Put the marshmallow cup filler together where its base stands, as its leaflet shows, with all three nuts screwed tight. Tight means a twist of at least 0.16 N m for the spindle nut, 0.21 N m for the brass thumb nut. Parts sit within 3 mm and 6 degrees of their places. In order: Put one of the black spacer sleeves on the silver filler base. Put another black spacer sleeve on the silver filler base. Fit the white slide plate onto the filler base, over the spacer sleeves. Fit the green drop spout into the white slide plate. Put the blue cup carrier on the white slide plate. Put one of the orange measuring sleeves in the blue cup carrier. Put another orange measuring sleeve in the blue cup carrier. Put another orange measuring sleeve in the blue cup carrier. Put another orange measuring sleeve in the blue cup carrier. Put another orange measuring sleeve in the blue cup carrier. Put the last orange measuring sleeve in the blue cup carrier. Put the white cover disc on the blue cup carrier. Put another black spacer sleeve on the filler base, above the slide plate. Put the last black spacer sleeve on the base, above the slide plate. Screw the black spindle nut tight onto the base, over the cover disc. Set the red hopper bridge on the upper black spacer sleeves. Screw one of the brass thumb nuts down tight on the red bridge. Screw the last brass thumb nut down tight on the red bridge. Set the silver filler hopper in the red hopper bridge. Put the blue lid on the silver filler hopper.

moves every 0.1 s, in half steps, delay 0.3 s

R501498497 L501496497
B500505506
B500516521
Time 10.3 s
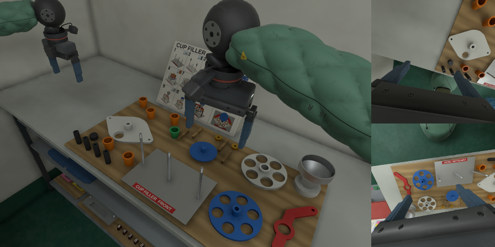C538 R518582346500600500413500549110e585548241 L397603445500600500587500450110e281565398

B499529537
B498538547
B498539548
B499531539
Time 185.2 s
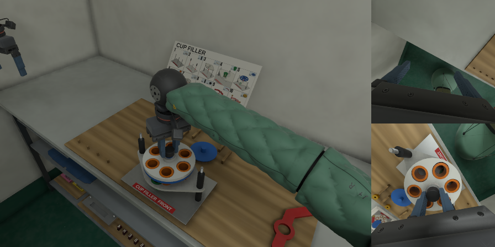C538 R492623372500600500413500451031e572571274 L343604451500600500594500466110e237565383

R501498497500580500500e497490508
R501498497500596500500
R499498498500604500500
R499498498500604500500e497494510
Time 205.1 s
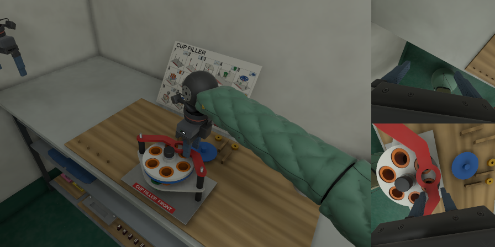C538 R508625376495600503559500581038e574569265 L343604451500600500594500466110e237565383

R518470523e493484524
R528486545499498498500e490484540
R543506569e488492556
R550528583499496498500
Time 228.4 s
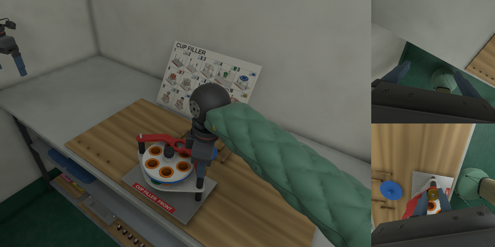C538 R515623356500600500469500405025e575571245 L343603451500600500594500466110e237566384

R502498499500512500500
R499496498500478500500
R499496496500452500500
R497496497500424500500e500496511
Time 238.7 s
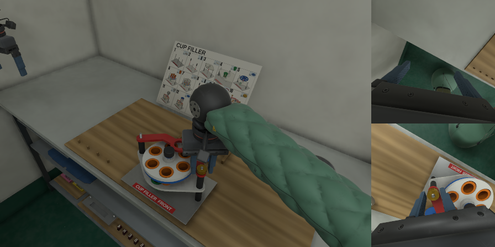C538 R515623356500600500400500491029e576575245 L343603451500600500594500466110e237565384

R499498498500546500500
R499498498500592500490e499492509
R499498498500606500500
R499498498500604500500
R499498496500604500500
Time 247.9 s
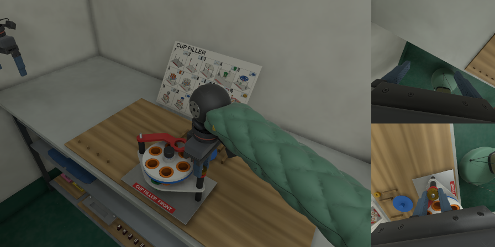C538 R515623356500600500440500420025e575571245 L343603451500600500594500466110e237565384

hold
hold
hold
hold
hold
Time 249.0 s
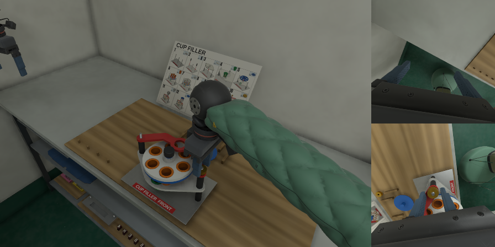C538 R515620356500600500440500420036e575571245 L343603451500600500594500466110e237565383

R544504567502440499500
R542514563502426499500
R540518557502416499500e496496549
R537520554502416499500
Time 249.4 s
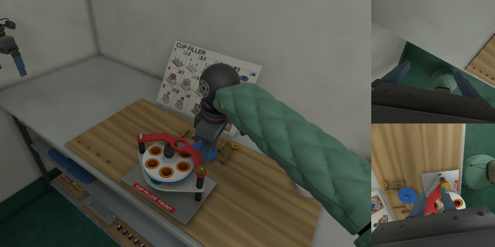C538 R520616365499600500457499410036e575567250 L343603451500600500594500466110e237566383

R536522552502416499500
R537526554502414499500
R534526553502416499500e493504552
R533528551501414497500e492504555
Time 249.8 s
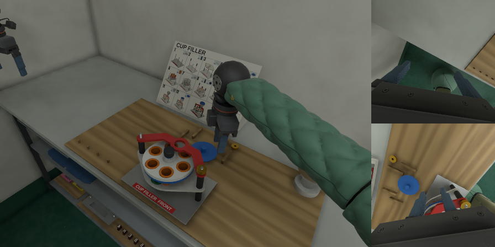C538 R529620378499600500518500402036e574567258 L343603451500600500594500466110e237565383

R533530551501414497500e492508555
R534532549502416499500e492512550
R535532551500414500500e491514553
R534534549500414500500e490516556
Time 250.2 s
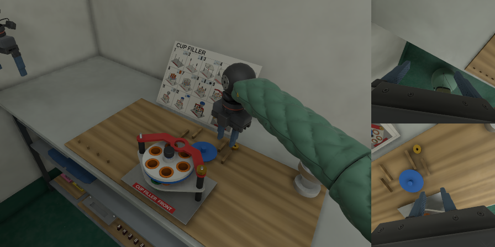C538 R537627390500600499574500432036e573569267 L343604451500600500594500466110e237566383

R533536549502416499500e489518554
R533542551502416499500e487522559
R533550549502426499500e486524562
R533558549502446499500
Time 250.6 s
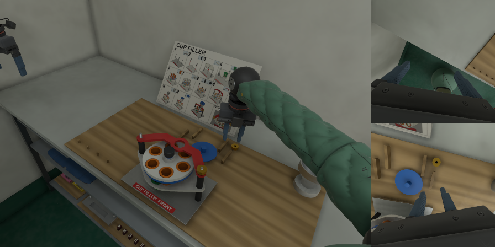C538 R545635402500600499600500491036e572571277 L343603451500600500594500466110e237565383

R528556538500466500500
R514540518
R504522505502498499500
hold
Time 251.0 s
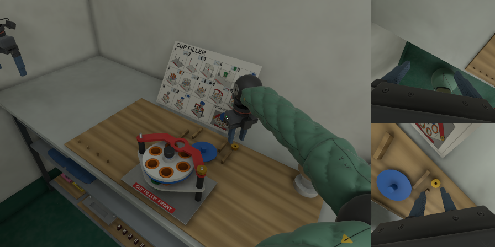C538 R552647413500600499592501539036e569576287 L343604451500600500594500466110e237565383

R499498498
hold
hold
R499512498
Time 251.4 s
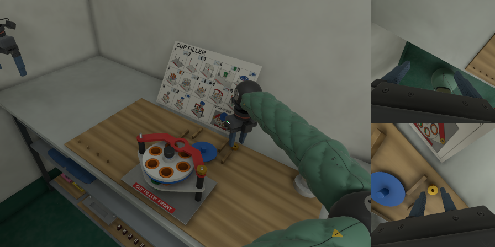C538 R553651415500600499591500541036e569578290 L343603450500600500594500466110e237565383

R497526497502502499500
R497526497
R499518498
hold
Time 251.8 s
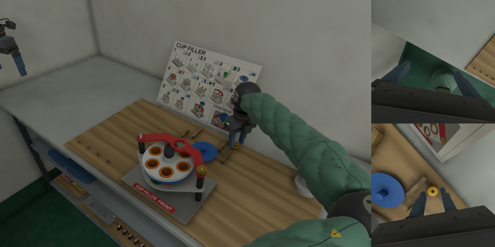C538 R553654415500600500591500541036e569579290 L343604451500600500594500466110e237565383

R499500498
R499498498500502500483
hold
hold
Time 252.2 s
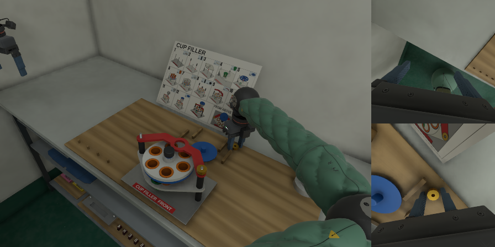C538 R553657415500600500591500541036e569581290 L343604451500600500594500466110e237565383

hold
hold
hold
R499484496500500500490
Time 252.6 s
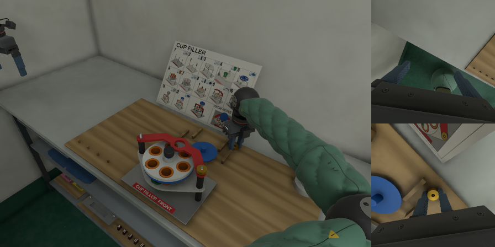C538 R553658415500600500592500540025e569581290 L343603451500600500594500466110e237565383

R494468496500498500500
R475448491500488500500e496482506
R452436482500474500500e496474501
R433430477500450500500
R426436476500426500500
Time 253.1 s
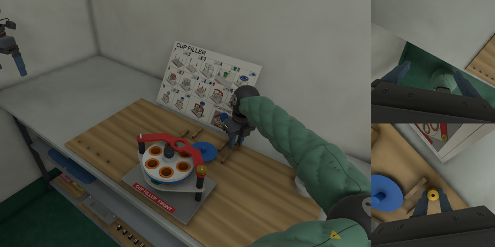C538 R553655415500600500592500540025e569580289 L343604451500600500594500466110e237565383

R424444476500414500500
R428450475499412503500e494488513
R428454477499412503500e493488516
R428456477498414501500e493490516
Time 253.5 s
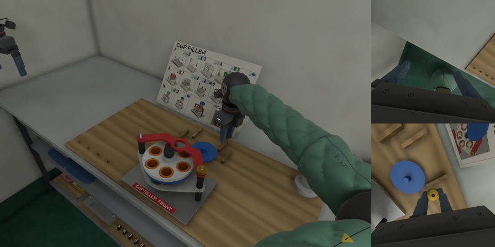C538 R540641410501600501572499570025e569574287 L343603450500600500594500466110e237566383

R428460475498414501500e492490518
R428460475500414500500e491488521
R428462475500414500500e491490521
R428462475498414501500e491494525
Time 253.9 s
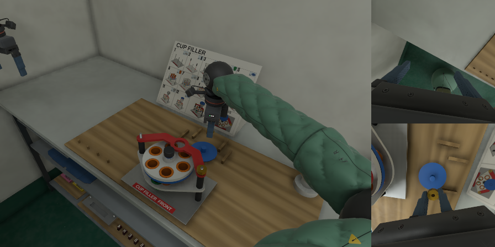C538 R524632406500600500513500599025e569571287 L343604451500600500594500466110e237565383

R428466475498416501500e490494528
R425466474500412500500e488490529
R425468474501414502500e485490532
R421468473499412503500
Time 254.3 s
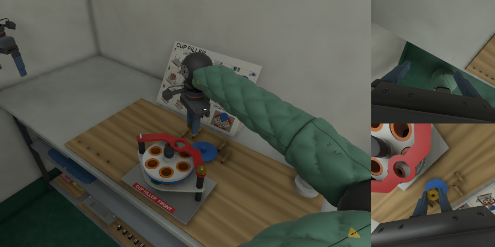C538 R510625401500600500457500590025e568568288 L343604451500600500594500466110e237566383

R415470471498414501500
R411474471500422500500
R413484470500446500500e479492545
R424498472498472501500e481492540
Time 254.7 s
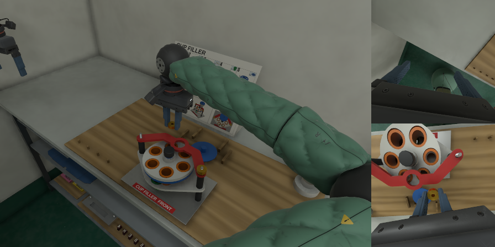C538 R491617395500600500407500537025e566566293 L343604451500600500594500466110e237565383

R451510481501488502500e486502529
R477516490501496502500
R496510495
hold
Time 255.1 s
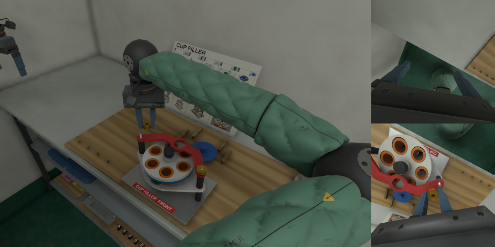C538 R473614389500600499400500495025e562563300 L343604451500600500594500466110e237565383

hold
hold
hold
hold
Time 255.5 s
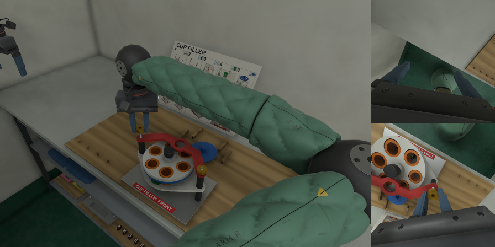C538 R469617388500600499400500494025e561564302 L343604451500600500594500466110e237565383

R501498497
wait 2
R501498497
R500504496
R500508496502500499500
R500508496
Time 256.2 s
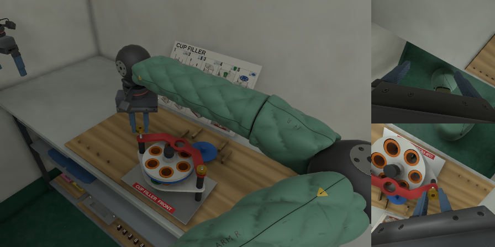C538 R469617388500600499400500494025e561564302 L343604451500600500594500466110e237566383

R501506497
R501508497
R501508497
R501508497
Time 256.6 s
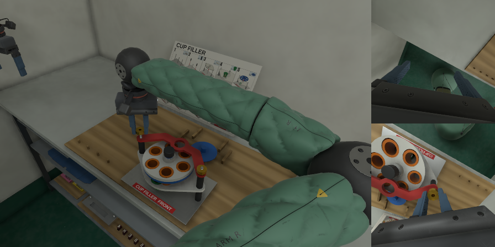C538 R469618388500600500400500494025e562565302 L343604451500600500594500466110e237566383

R501508497
R501508497
hold
hold
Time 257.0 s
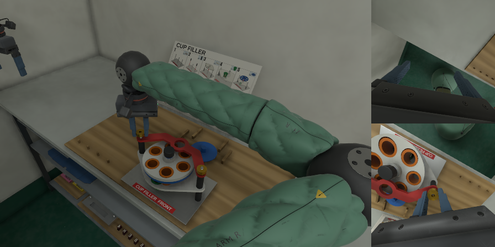C538 R469621388500600500400500494025e562566302 L343604451500600500594500466110e237566383

R501500497500526500500
R501500497500556500500e495494509
R501500497500580500500
R501500497500598500500e494490507
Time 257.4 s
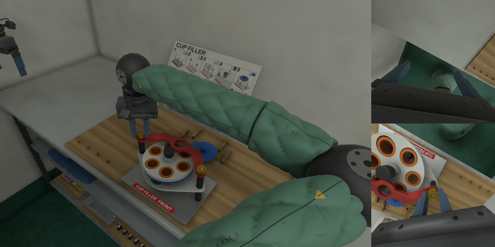C538 R469622388500600500400500494025e562567302 L343604451500600500594500466110e237565383

R501500497500606500500
R501500497500610500500e494488507
R501500497500608500500
R501500497500610500500e494488507
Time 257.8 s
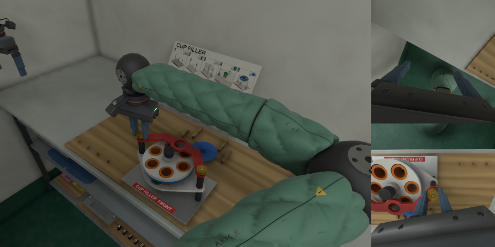C538 R469622388500600500412500548025e561564302 L343604451500600500594500466110e237565383

R501500497500608500500
R499500498500608500500e494488507
R499500498500608500500
R499500498500608500500e495484504
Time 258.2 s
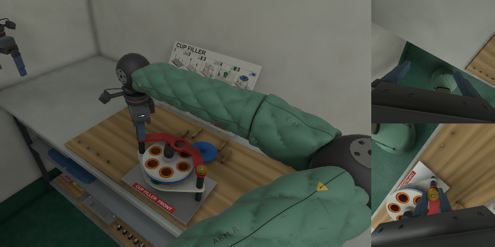C538 R469622388500600500476500597025e561561301 L343604451500600500594500466110e237565383

R499500498500610500500
R501500497500608500500e493486505
R499500498500608500500
R499500498500606500500e492486507
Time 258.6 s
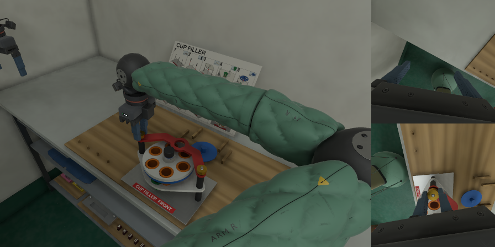C538 R469622388500600499555500584025e560557301 L343604451500600500594500466110e237565383

R499500498502608499500
R499500498502608499500e491482506
R501500497500610500500
R501500497500610500500e490482506
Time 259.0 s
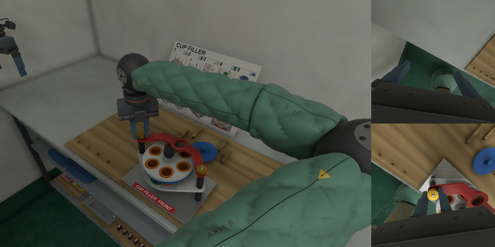C538 R469622388500600499598500518025e559553300 L343604451500600500594500466110e237565383

R501500497500606500500
R501500497500608500500e488480509
R501500497500608500500
R501500497500610500500e488478507
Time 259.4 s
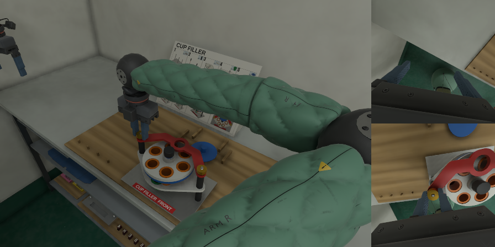C538 R469622388500600500586500449025e558548299 L343604451500600500594500466110e237566383

R501500497500604500500
R501500497500590500500
R501500497500570500510
R501500497500538500500e491490510
